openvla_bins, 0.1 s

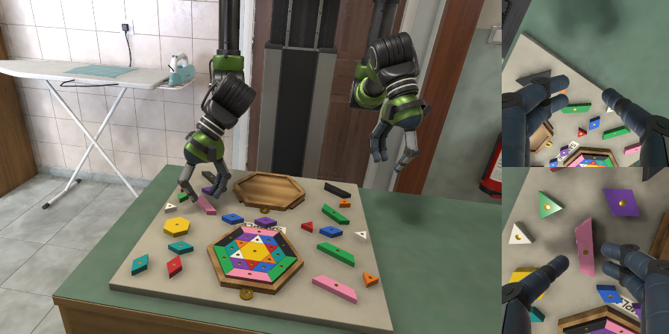R -107 61 793, -5 89 45, 84 -20 50, 34, tips 0 -26 145, 12 25 146, -12 25 146. L 316 -15 774, -5 89 45, 39 43 -81, 35, tips 0 27 146, 12 -25 146, -12 -25 146. Base. Camera 1307, 5 -89 -45

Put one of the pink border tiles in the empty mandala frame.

128 130 129 128 128 128 70 128 128 128 128 128 128 128 128 128 128 128 128 128 128 128 71 128 128 128 128 128 128 128 128 128 128 128 128
